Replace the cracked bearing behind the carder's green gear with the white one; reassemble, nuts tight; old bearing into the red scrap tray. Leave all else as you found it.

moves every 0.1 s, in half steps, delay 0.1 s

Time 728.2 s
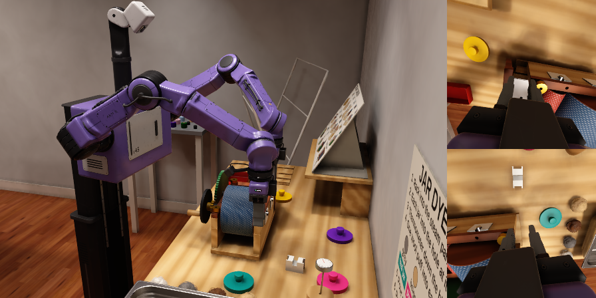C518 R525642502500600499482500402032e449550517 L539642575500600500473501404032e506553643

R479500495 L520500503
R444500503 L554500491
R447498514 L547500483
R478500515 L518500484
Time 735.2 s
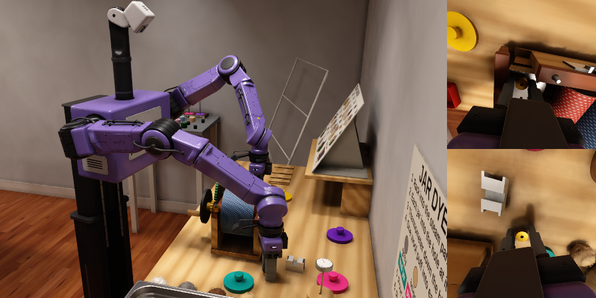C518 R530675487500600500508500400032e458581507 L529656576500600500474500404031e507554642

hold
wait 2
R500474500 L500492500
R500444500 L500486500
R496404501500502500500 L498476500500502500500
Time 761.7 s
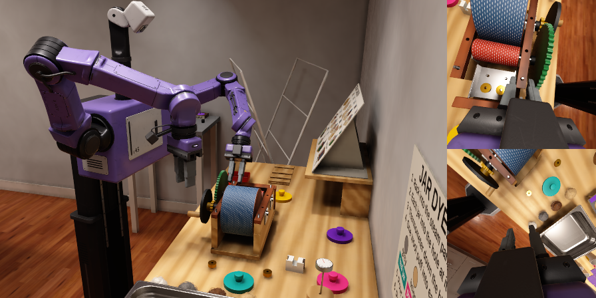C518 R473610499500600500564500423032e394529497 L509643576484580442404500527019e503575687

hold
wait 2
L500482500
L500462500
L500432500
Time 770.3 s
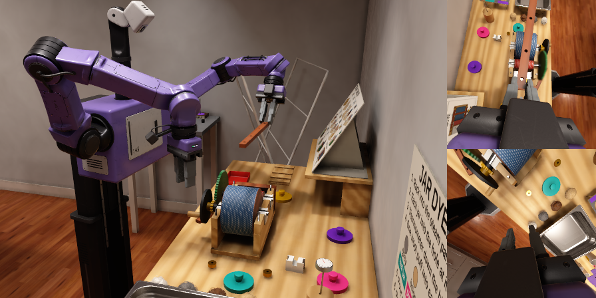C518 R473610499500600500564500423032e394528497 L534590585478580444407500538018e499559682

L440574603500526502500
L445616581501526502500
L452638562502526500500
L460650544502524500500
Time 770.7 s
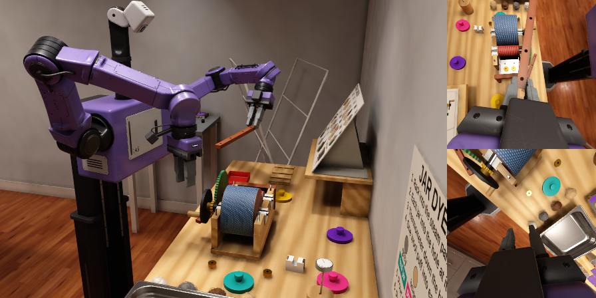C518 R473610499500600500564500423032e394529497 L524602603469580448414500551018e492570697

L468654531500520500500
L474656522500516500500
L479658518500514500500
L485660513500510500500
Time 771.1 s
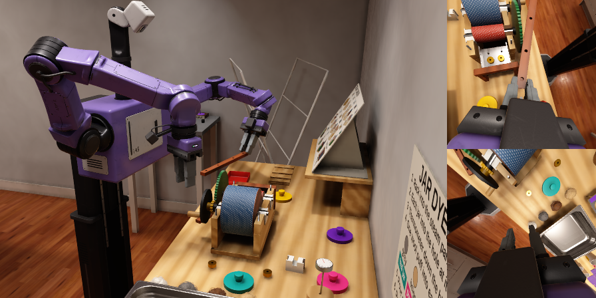C518 R473610499500600500564500423032e394528497 L518630608463580452421500561018e490581702

L489658510500508500500e517522490
L495650505
L497636503
L500604502
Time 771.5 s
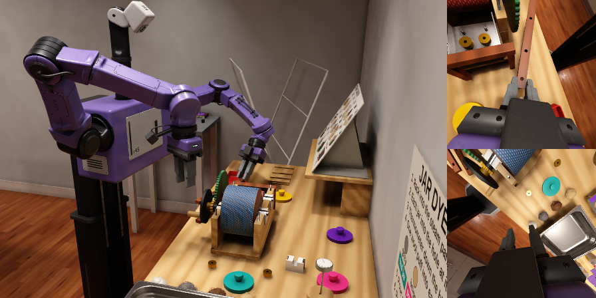C518 R473610499500600500564500423032e394529497 L516657610460579454424499565018e493585700

L500572502
L502538500
L500516500
hold
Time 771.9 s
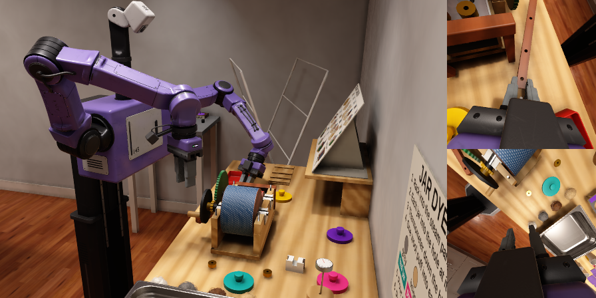C518 R473610499500600500564500423032e394529497 L516670610461580454424500565018e497586697

hold
L500500500500500500510
hold
hold
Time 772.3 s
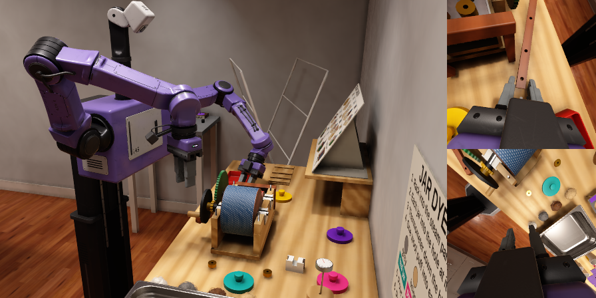C518 R473610499500600500564500423032e394529497 L516670610461580454424500565028e497586696

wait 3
L512476511
L521450522
L525416516503498497500
L515398498507494496500
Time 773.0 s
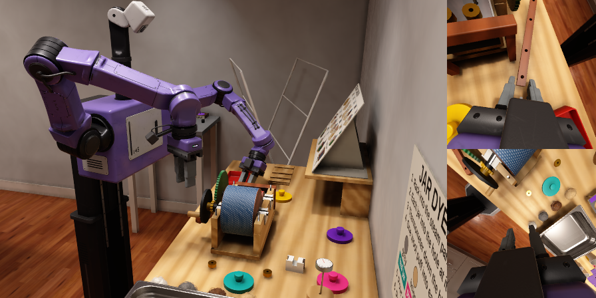C518 R473610499500600500564500423032e394529497 L518666611461580454424500565028e495586698

L495392460515488489500
L476396428522482485500
L465410409532476479500e532432454
L460422404539470477497
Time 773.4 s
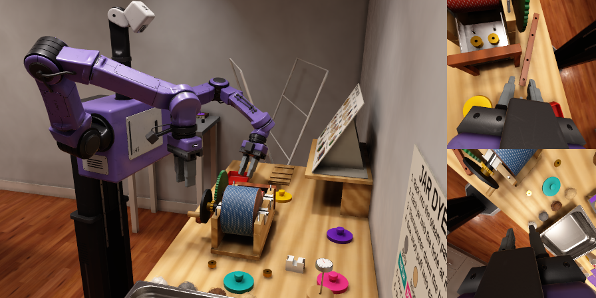C518 R473610499500600500564500423032e394529497 L518646605470587460419500558028e495578697

L457432405543468476500
L456436405545466476500
L450440401545466478500
L445442396539470483500e496374322
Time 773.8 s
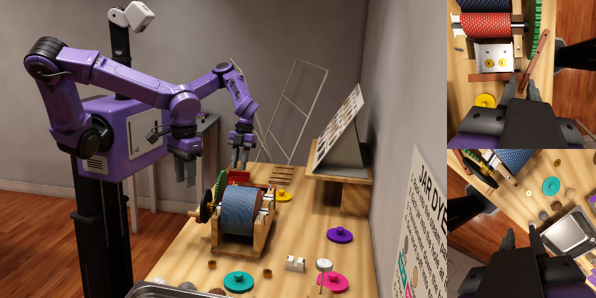C518 R473610499500600500564500423032e394529497 L511635590488597478410499544025e501561682

L442446391530476487500e483406333
L444452393520484493500e476438354
L453468414511490497500e478464389
L466486438506496499500
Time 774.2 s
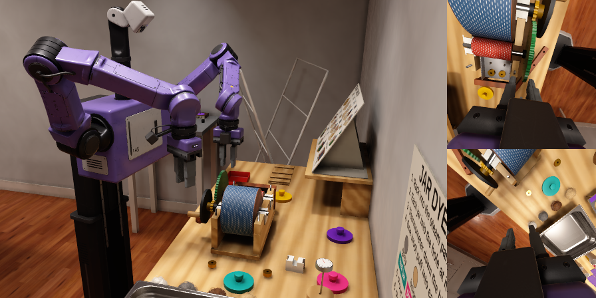C518 R473611499500600500564500423032e394529497 L502625571500600498404500529025e499542652

L483496467
L493500486
hold
hold
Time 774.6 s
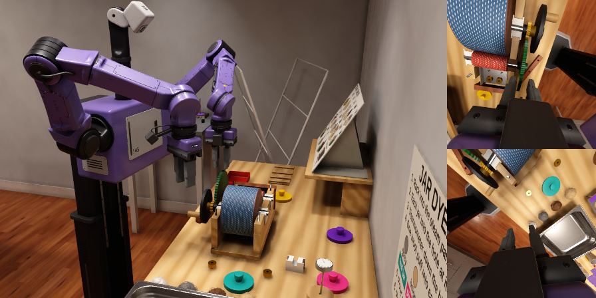C518 R473610499500600500564500423032e394529497 L497624563500600501404500527025e496540642

hold
hold
hold
L501524502
L501548502498498500500
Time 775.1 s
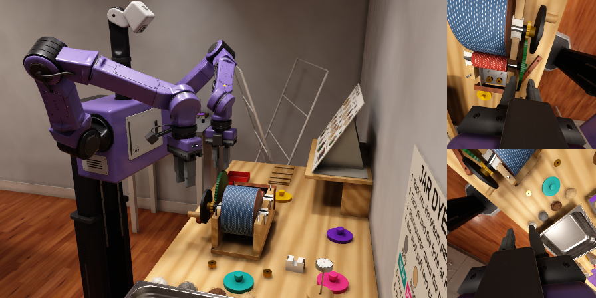C518 R473610499500600500564500423032e394529497 L497624563500600500404500527025e496540642

L501570502
L500574500
L500568500e520526478
L498554500
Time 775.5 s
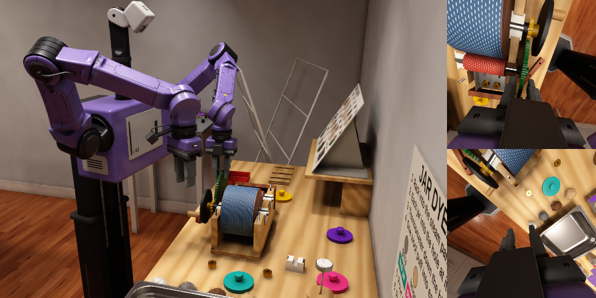C518 R473610499500600500564500423032e394529497 L497634563500600500404500526025e499542639

L498534500
hold
hold
hold
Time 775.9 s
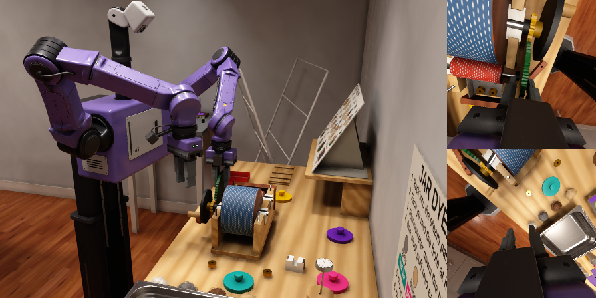C518 R473610499500600500564500423032e394529497 L497641563500600500404500526025e501545637

L500500500500500500474
hold
hold
hold
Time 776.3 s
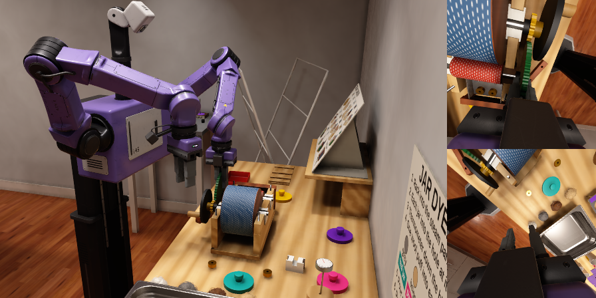C518 R473610499500600500564500423032e394529497 L497641563500600500404500526012e501545637

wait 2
R509508521 L500480500
R522518546500496500500 L500458500
R538528579500492500500 L502430500
R549532603500486500500 L503410505
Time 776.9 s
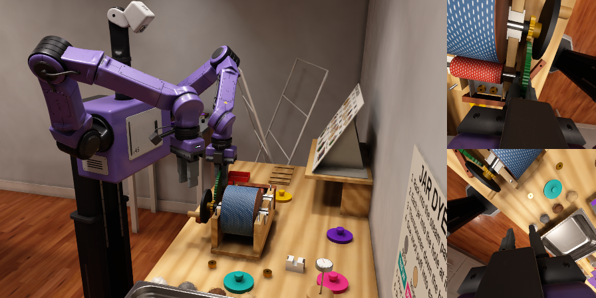C518 R476612503500600500565500424032e396528498 L497637563499600500404499526012e500544638

R554532616500476500500 L504390517e474468547
R555532621502468500503 L507378537e471468567
R555532619502460499500 L517384566e473478592
R556532617502454499500 L527402593
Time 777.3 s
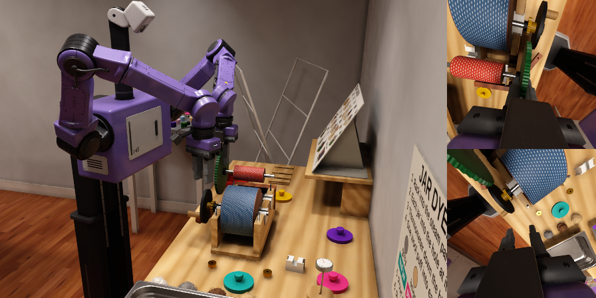C518 R485618523499600499576500435035e410527504 L498619567499600500403499526012e496539645

R554532614500452498500 L542432615
R554534614500454498500 L554454624
R554542614500458498500 L568468624e486538616
R555552610502464499500 L578472618e489546604
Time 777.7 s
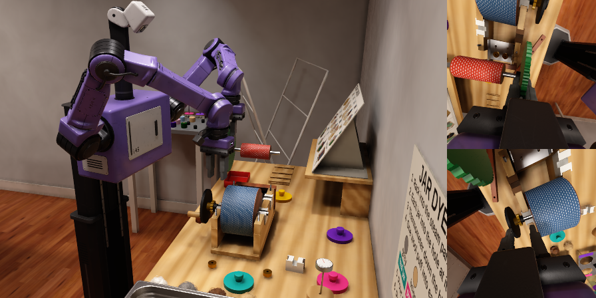C518 R495624543499600499591500458035e425531511 L506607587499600499403499526012e492539666

R548564596502474499503 L580468602e488544583
R539572577502484499500 L574464586e487534561
R523566549500490498500 L555462563e494530542
R511550523 L535468542e501526529
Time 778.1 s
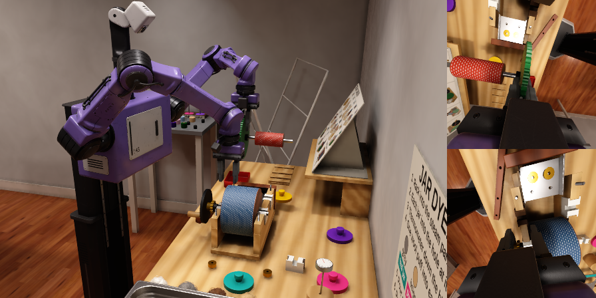C518 R503636559499600500596501472038e440538520 L519602604499600499404499526012e490547682

R504530507 L516478520e504518516
L506488508
hold
hold
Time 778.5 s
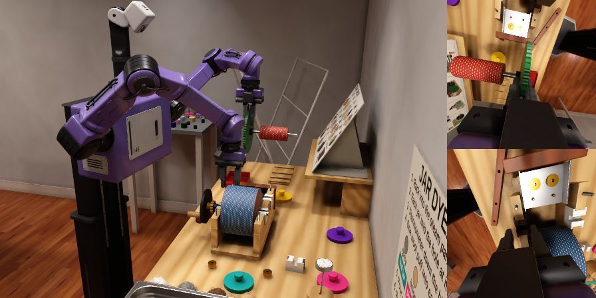C518 R505641561500600500597500474038e444542523 L522599608499600500404499526012e490550685

hold
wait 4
R496498499 L498496500499500496500
hold
hold
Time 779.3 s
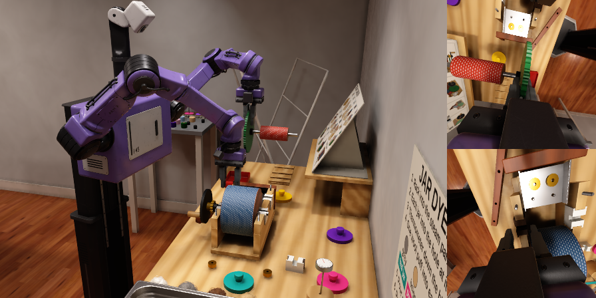C518 R504641561500600500597500474038e444541523 L523599608500600500404500526012e490550686

L496496499
hold
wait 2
R500526498
R499550498
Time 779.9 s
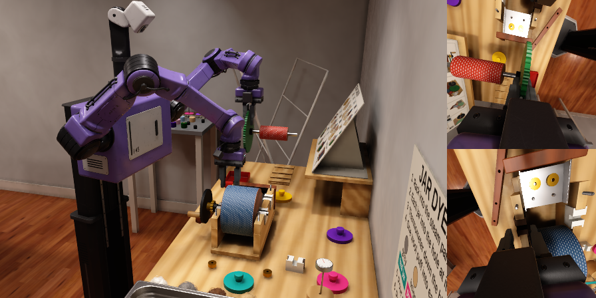C518 R504641561500600500597500474038e444541523 L522599608500600500404500526012e490550686

R499564498
R500556500
R500536500
hold
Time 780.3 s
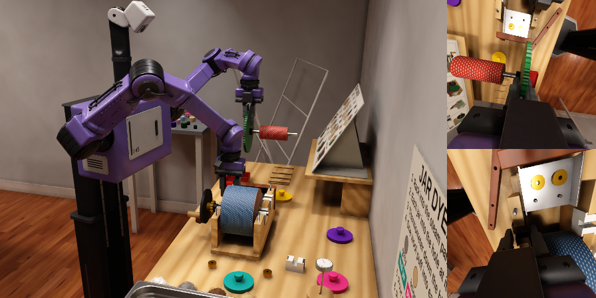C518 R504650561500600500596500474038e447545524 L522599608500600500404500526012e490550686

hold
hold
R498500500500500500462
hold
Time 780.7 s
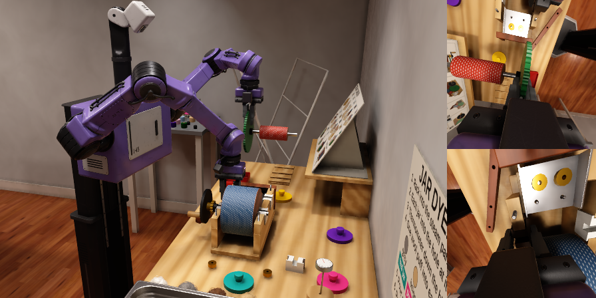C518 R504652561500600500597500474038e448546525 L522599608500600500404500526012e490550686

hold
hold
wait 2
R498476500
R498450500e481482485
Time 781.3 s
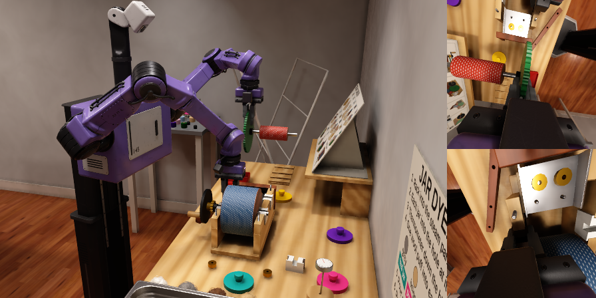C518 R504652561500600500597500474027e448546525 L522599608500600500404500526012e490550686

R500416500
R498394500
R498368500
R498352500
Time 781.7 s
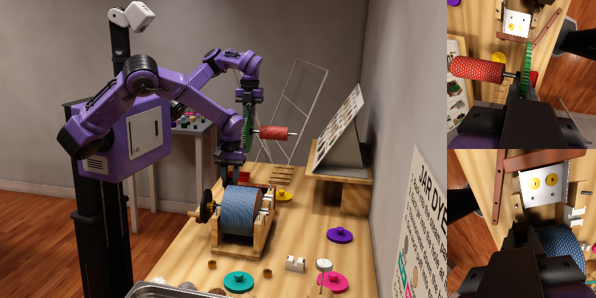C518 R504637561500600500596500474027e444541522 L522599608500600500404500526012e490550686

R500344500 L500496500
R500342500
R498350500
R498362500
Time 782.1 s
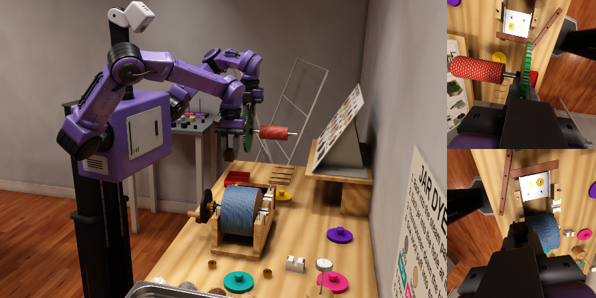C518 R504610561500600500596500474027e434533521 L522599608500600500404500526012e490550686

R498392500
R500424502
R500460500
hold
